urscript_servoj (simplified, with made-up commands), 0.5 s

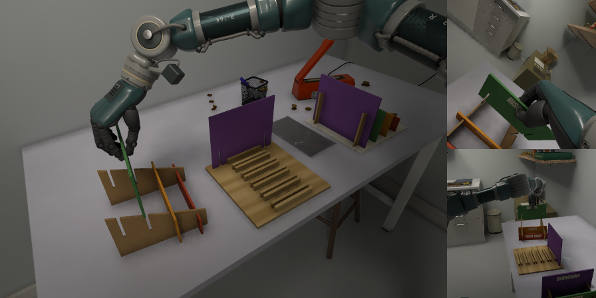R joints 106 33 -118 67 -43 48 134, 678 -100 206, 3 3 -100, 48 88 4, 1, tips 16 39 124, 22 55 126, 4 54 125, -12 50 121, -28 51 109. Torso joints 628. Base. Camera 293 201 544, 37 -70 -61, -89 -45 -4
servoj([1.8581, 0.5767, -2.0531, 1.1656, -0.7490, 0.8307, 2.3420])
rq_move(253)
set_thumb([0.016, 0.039, 0.124])
set_index([0.022, 0.055, 0.126])
set_middle([0.004, 0.054, 0.125])
set_ring([-0.012, 0.050, 0.121])
set_little([-0.028, 0.051, 0.109])
set_torso([0.628])
set_base([0.000, 0.000, 0.0000])

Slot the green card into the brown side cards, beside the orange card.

servoj([1.8387, 0.5987, -2.0551, 1.1987, -0.7576, 0.7902, 2.3320])
rq_move(255)
set_thumb([0.016, 0.051, 0.120])
set_index([0.021, 0.047, 0.123])
set_middle([0.005, 0.053, 0.125])
set_ring([-0.011, 0.047, 0.120])
set_base([0.000, 0.000, 0.0001])
